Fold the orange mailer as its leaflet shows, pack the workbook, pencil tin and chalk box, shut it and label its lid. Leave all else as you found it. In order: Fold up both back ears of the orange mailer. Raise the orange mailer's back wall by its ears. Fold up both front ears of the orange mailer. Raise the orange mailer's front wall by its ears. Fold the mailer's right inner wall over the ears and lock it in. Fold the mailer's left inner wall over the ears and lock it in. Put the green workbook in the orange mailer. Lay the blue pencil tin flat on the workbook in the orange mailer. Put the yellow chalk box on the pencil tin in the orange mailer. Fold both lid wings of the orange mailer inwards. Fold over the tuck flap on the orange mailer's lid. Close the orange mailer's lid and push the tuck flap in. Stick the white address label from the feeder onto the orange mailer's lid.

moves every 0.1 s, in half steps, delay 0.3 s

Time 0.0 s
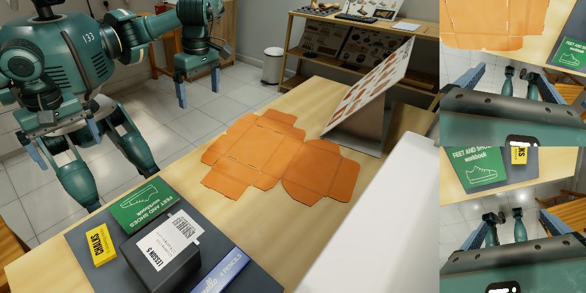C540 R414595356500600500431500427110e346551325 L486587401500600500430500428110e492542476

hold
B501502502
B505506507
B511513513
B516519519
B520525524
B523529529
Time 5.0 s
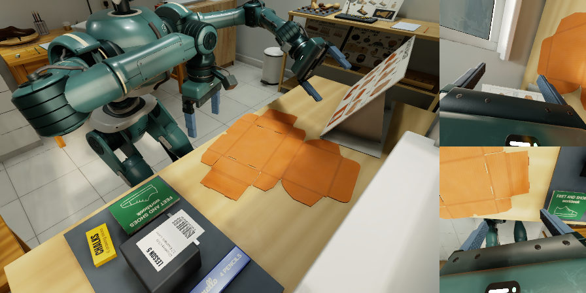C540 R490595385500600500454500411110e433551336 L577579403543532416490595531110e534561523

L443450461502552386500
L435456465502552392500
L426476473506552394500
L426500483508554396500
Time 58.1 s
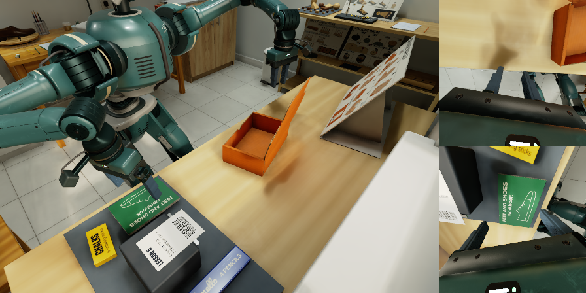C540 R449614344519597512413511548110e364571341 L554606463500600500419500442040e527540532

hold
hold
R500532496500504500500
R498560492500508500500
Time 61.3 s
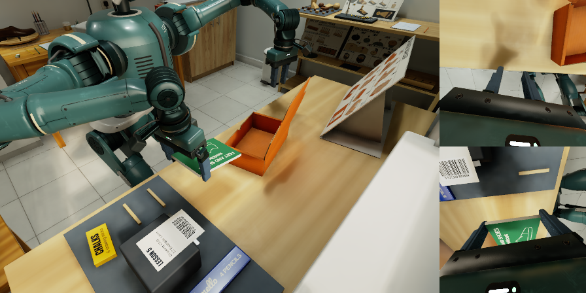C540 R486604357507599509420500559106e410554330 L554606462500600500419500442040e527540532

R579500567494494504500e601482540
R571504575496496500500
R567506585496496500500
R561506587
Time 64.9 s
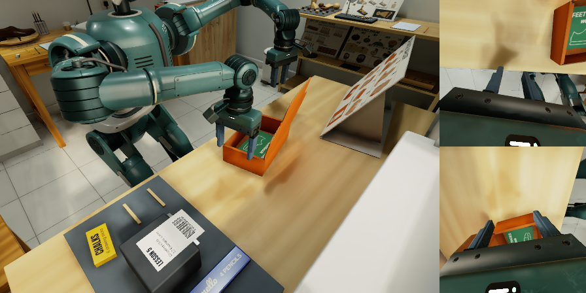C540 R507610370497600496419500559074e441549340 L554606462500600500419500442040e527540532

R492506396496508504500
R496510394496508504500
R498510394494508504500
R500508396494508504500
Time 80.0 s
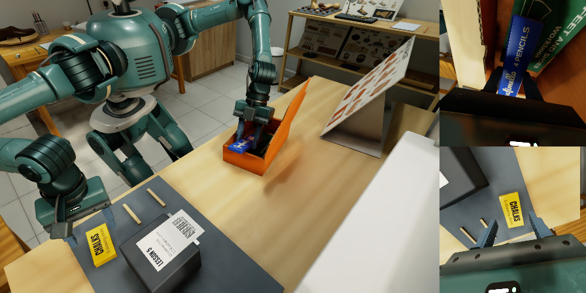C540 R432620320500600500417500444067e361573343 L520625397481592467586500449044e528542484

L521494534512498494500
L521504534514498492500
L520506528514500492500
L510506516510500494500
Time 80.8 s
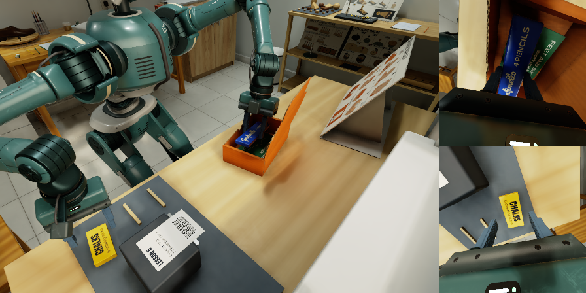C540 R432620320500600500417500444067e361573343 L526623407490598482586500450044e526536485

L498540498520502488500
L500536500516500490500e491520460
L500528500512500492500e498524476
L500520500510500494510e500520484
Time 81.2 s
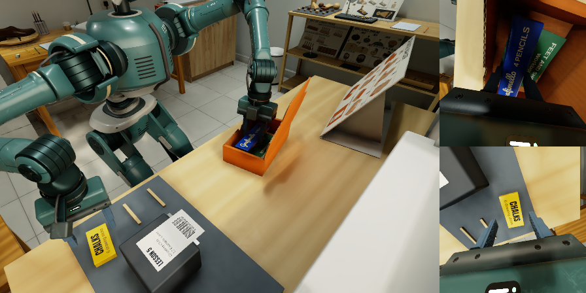C540 R432620320500600500417500444067e361573343 L526628407494599491586500449044e524537480

L500510500
hold
hold
hold
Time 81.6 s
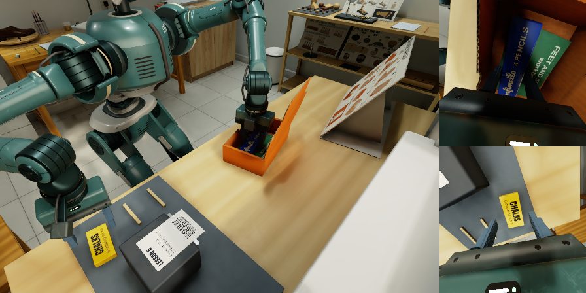C540 R432620320500600500417500444067e361573343 L526633407500600500586500449054e523542473

hold
L500496500
L500480500
L500460500
L500430500
L500410500
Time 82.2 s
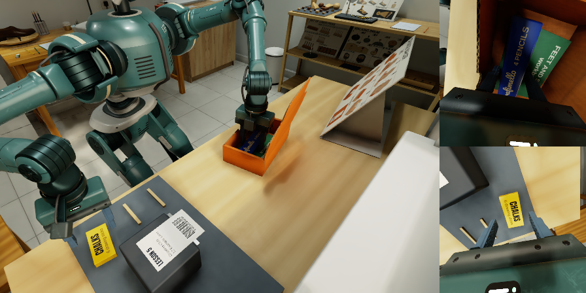C540 R432620320500600500417500444067e361573343 L526632407500600500586500449054e523541474

L500414500
L500432500
L500462500
hold
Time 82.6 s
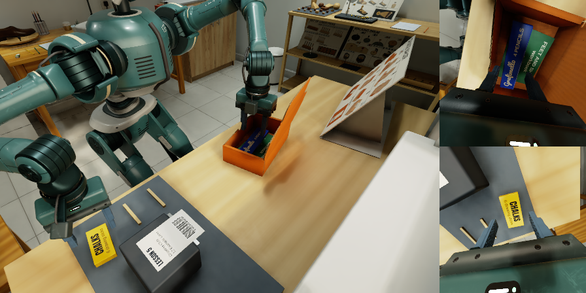C540 R432620320500600500417500444067e361573343 L526615407500600500586500449054e521533478

L500500500
hold
R500504500 L504500506500500500496
R500530500 L523496540e507486536
R498556502 L547490577
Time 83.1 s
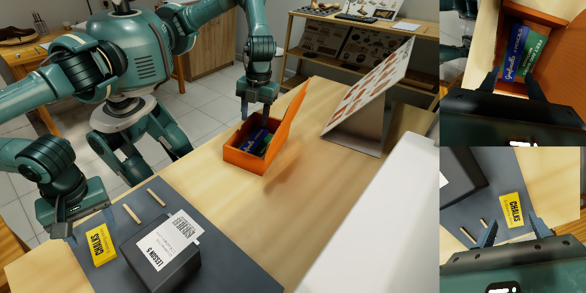C540 R432620320500600500417500444067e361573343 L526610407500600500586500449054e520531479

R498550502 L557486593
R500532502 L557488595
R500522500 L555488593
R500518500500500500466 L557486591e515512590
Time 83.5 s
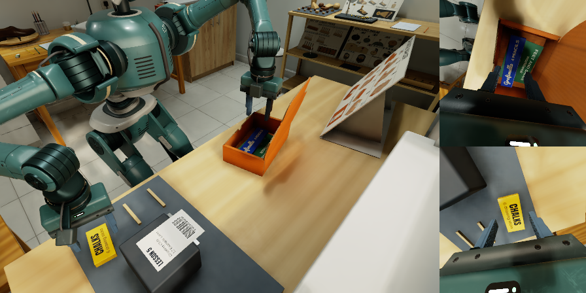C540 R432628320500600500417500444067e361573344 L533608418500600500586500449050e524528492

R500512500 L559486593e511518590
L557488595e507524588
L557488593500500498500e505530584
L553490587e499524574
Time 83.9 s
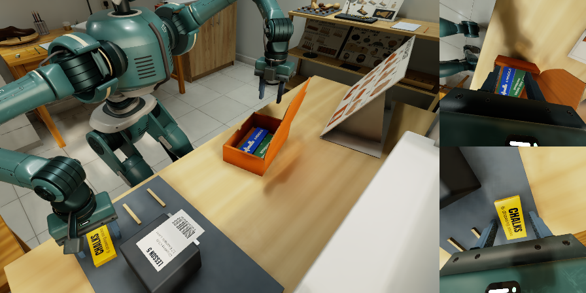C540 R432633320500600500417500444061e361572343 L545605439500600500586500449050e527530512

L531494552
R498496500 L510498516
R498478500
R502454500e498510502
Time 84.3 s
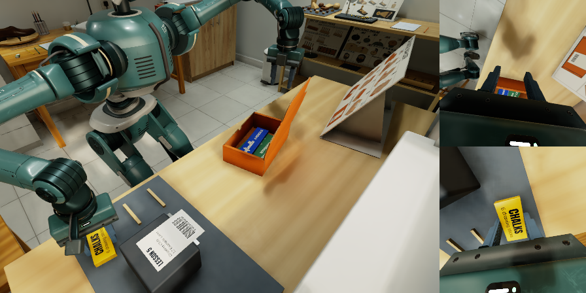C540 R432633320500600500417500444044e361572343 L557603458500600499586500449050e527535527

R506424502
R512404506500502500500
R534410525500512500500
R559428541500524500500
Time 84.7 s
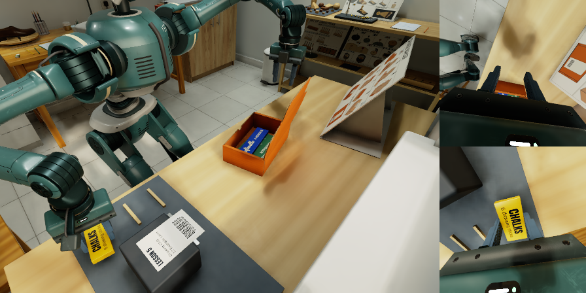C540 R432626320500600500417500444044e361573344 L557603459500600500586500449050e527535527

R577458553500534502500
R587484557500538500500
R591494561500538500500
R591496563502538500500
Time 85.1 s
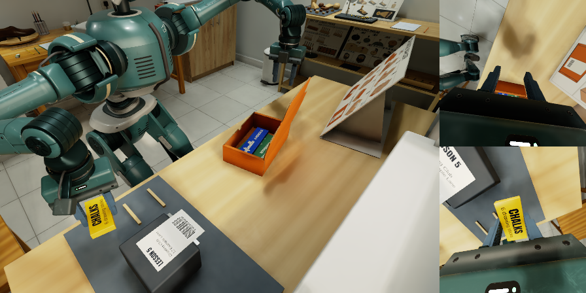C540 R441608327500600500411500455044e371568337 L557603459500600500586500449050e527535527

R591496561500538498500e588460479
R591498563500540498500e594460485
R591496563500540498500e600462494
R593498563500538498500e606466502
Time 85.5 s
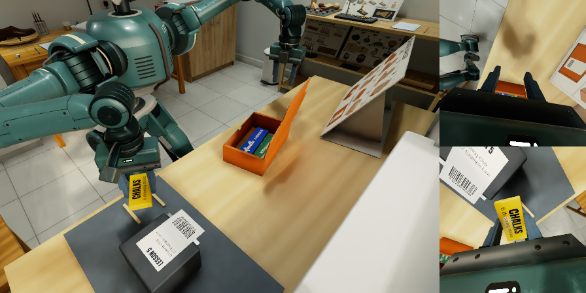C540 R461606340499600500402499482044e390560331 L557603458500600500586500449050e527535527

R591496561500538498500e602470510
R589498561500538498500 L500498500
R587502567500538498500
R581506573500534500500
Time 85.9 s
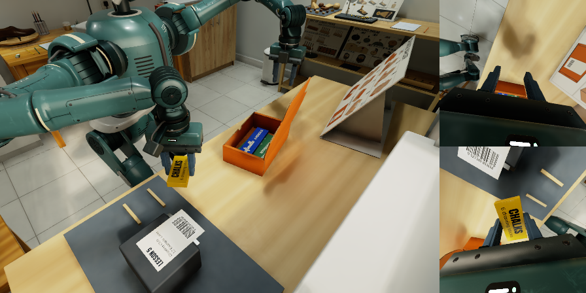C540 R481606354499600500401499512044e413552331 L557603459500600500586500449050e527535527

R577510579500524498500
R571514583500516498500e591490543
R565516585500512498500e585492547
R561520589500510498500e583498553
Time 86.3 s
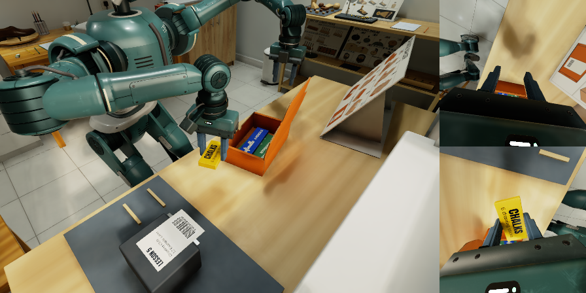C540 R500606370499600500407499537044e436549338 L557603458500600500586500449050e527535527

R559522589500510498500
R559520589500510500500
R559520589500510498500
R555520585500510498500
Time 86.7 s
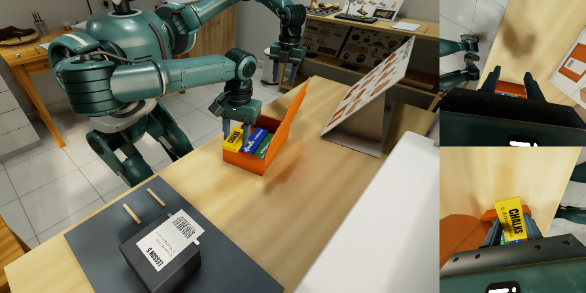C540 R514611389500600500411500546044e454548350 L557603459500600500586500449050e527535527

R533512551
hold
R500500498
hold
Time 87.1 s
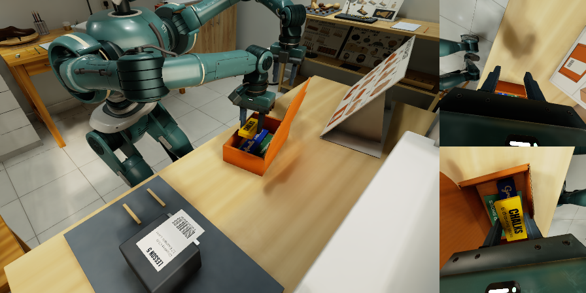C540 R526615408499600500415500552044e468551363 L557603459500600500586500449050e527535527

R500504500
R500526500
R500550498
R500554498
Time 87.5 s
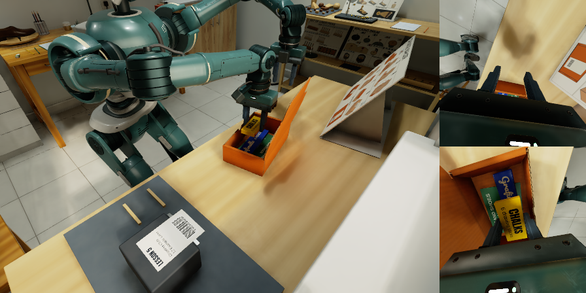C540 R526615409500600500415500552044e467551363 L557603458500600500586500449050e527535527

R500542500
R498534500
R498526500500500500510
R500514500
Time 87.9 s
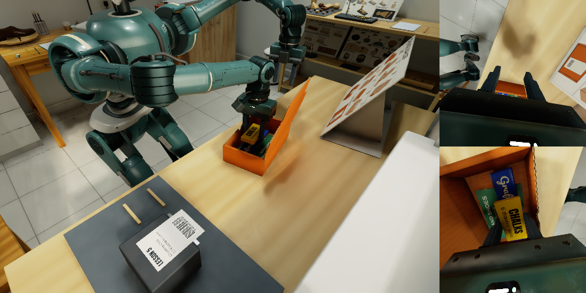C540 R527625408500600500415500552044e469556363 L557603458500600500586500449050e527535527

hold
hold
hold
hold
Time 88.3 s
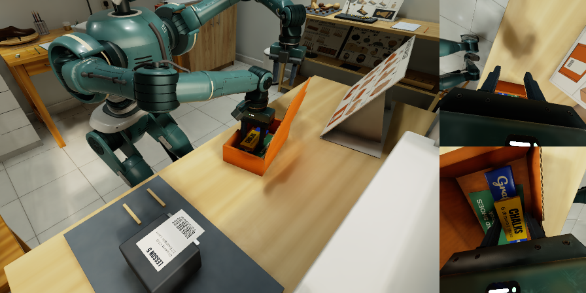C540 R526629408500600500415500552054e469558363 L557603459500600500586500449050e527535527

R500496500
R500480500
R500458498500500500496
R498432492e488462494
R494414482e480450490 L500496494
R491410462 L500474468
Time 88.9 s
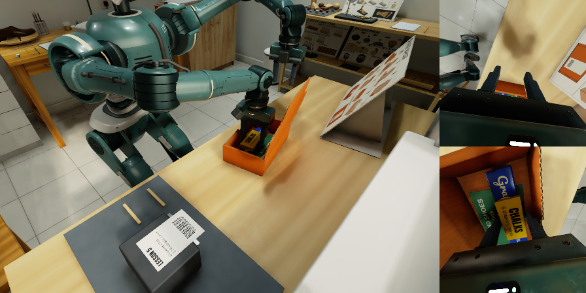C540 R526626408500600500415500552053e468556363 L557603458500600500586500449050e527535527

R485420444500500500500 L503452438500502500500
R481426432 L503442422
R479428430 L505444420500500498500
R481430428 L513452416
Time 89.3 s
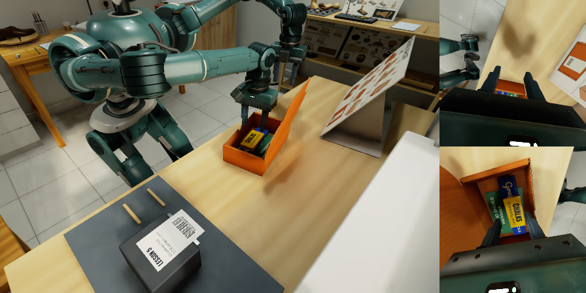C540 R525608402500600500415500552050e462546358 L558599454500600500586500449050e527533520

R485432426498500498500 L523466412
R505444424 L535486413498502498500
R529460422 L541500421
R555482427 L529504450
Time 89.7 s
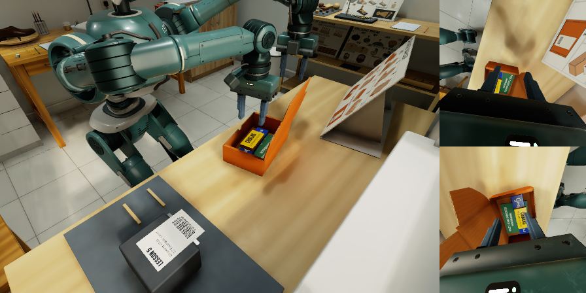C540 R521594389501600500415500552050e455542352 L559588438501600500586499449050e527531507

R567498437
R545504465
R516502490 L502500502
hold
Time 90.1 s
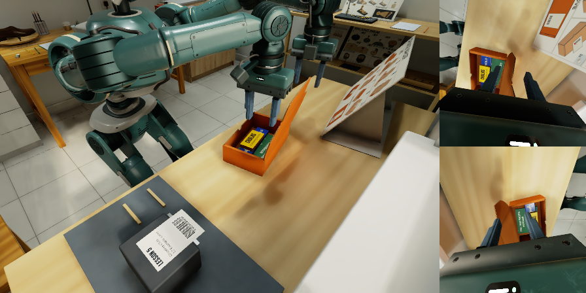C540 R526585372501600500415501552050e454541352 L566587422501600499585499448050e526535487

hold
R500502500
hold
R498516502500500500490 L498514502500500500490
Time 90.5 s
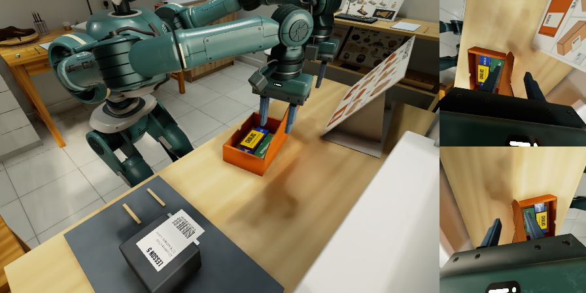C540 R532585367501600499415501552050e458542356 L566587422502600499585498448050e526535487

R496542506 L498542502e506506506
R494552506500500500481 L496554502500500500480
R492542506 L492544504
R488526510500500500480 L486526510500500500480
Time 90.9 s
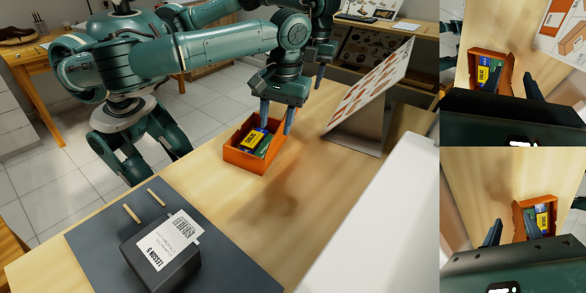C540 R532590368501600499415502552040e458544354 L566591422502600499585498448040e527536488

R484512512 L482512512
R484504510500500500481 L484504510500500500481
R488502506 L488502508
R490504506500510500500e492492496 L492502506500490502500
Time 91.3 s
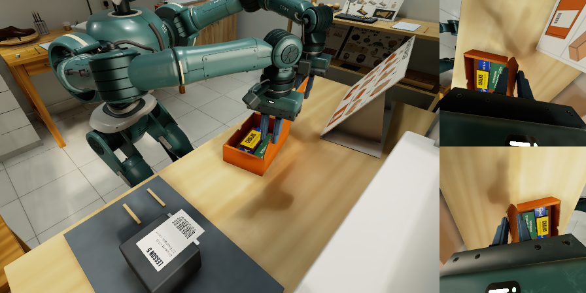C540 R529596370501600499415502552012e456546352 L563598424502600499585498448011e528537491

R492504506500530500500 L492502504500472502500
R488506510502554500500 L486504504500446502500
R486506516502580500500 L480506504500418502500
R486508522502598500500 L474506502500402502500e486474504
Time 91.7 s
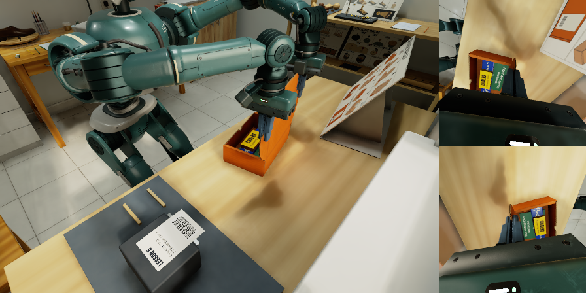C540 R527596371502600499420502561002e454545350 L561598425502600499590498456002e528535494

R490508526502604500500 L472508498500396504500e484472496
R496510528502606500500 L472508492500394504500e490486494
R502510530502608500500 L476508486500392504500e494494490
R506510526502602500500 L480510482500400504500e494498484
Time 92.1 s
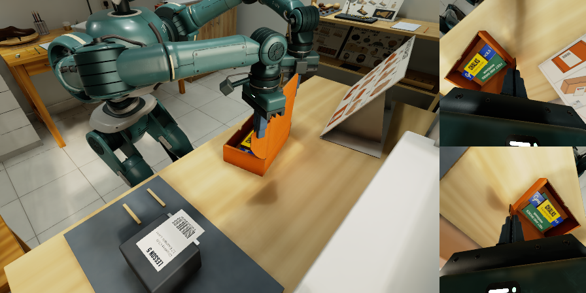C540 R524596375502600499476501597002e452543350 L556598426502600498597498522002e525530495

R510510524502594500500e512484520 L484510482500408504500e498504484
R510510516500568500500 L490510484500432504500e500506486
R506510508500534502500 L496510492500466504500
R500510498500490502500 L502508502502510504500
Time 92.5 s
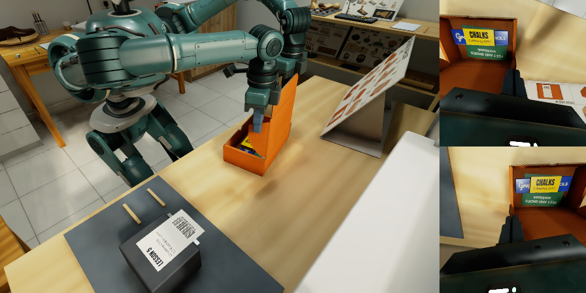C540 R525596381502600499549500587002e454539353 L551598422503600499556499583002e524528493

R494508486500444502500 L510508512502558502500
R492508478500412502500 L516506516502590502500
R494506474500400502500 L522506516502600500500
R498506478498416502518 L520504512502584500518
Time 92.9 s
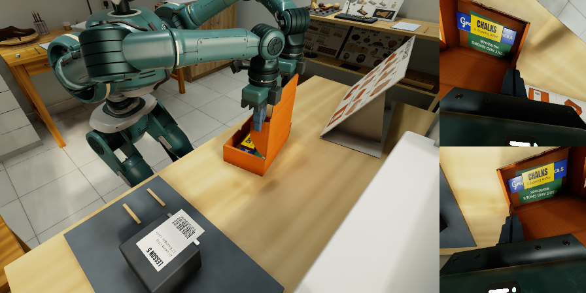C540 R525596381502600499545500589002e454539353 L551598423503600499560499580002e525530493

R500504486498450502500 L512504506502550500500
R500486494500478502527 L506484502500522502527
R500446498 L502446500e488478500
R508438478508484490514 L524436504488516502514
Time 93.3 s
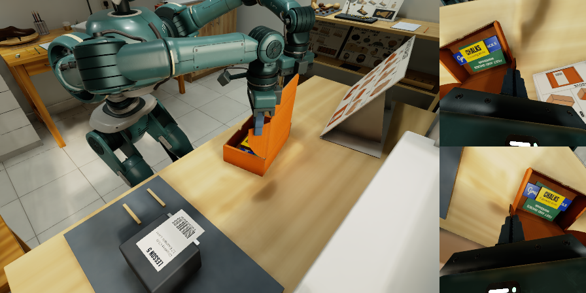C540 R524597377502600499491501600009e453541351 L554598425502600499593498537008e527533496

R525460436522458476500 L568460507470542508500
R523492420533440466500 L582490515456562511500
R501516442537430461500 L554516525450572513500
R484528474537426459500 L520526526446574513500
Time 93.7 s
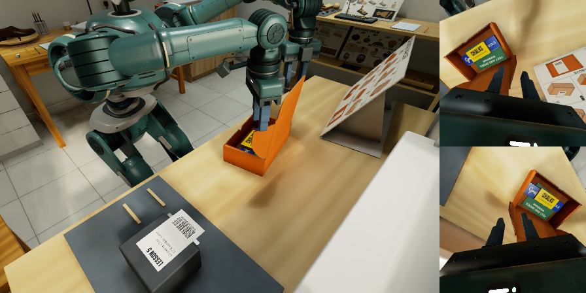C540 R526586370509599508471495595036e449542348 L561588426497599488598505517035e528534499

R484540494539424457500 L502538516444576513500
R494536502531442466500e478556482 L496534506456558509500
R498518500514472482500 L498518502478528506500
R498500502 L498502502
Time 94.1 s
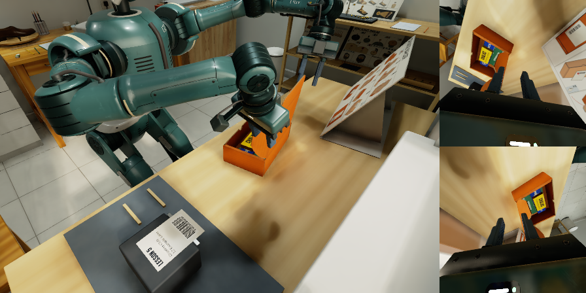C540 R525592362524586544423489563036e438557337 L568593431472587459591511460035e534551510

hold
hold
hold
R506508510500500502497 L492508488
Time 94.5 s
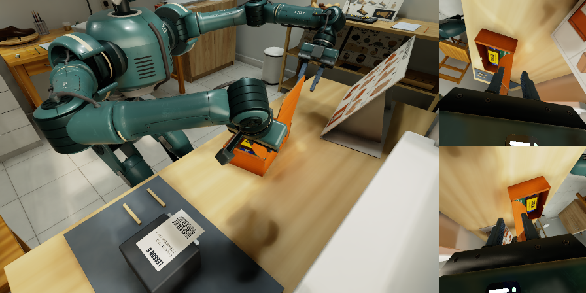C540 R525594362525581552415492552036e437560336 L568595431464581454585508448035e535555511

R512516520502500504500 L484516476502502502500
R518514528 L480514468
R521504534500500500500 L479504466
R517498540 L473500466
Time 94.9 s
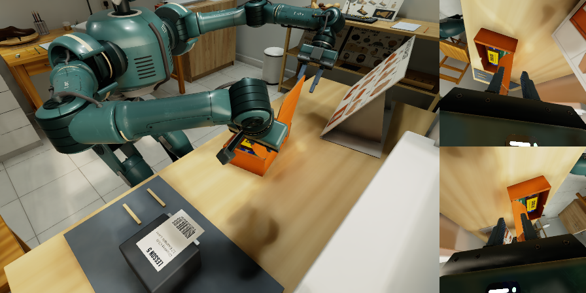C540 R525595364524582553415491553033e437560336 L566597429464582455585509448035e535555510

R515498542 L468498468e498490492
R517500544 L469498466e498488488
R521500544500500500494 L471500464500500500491
R521500540 L471500464
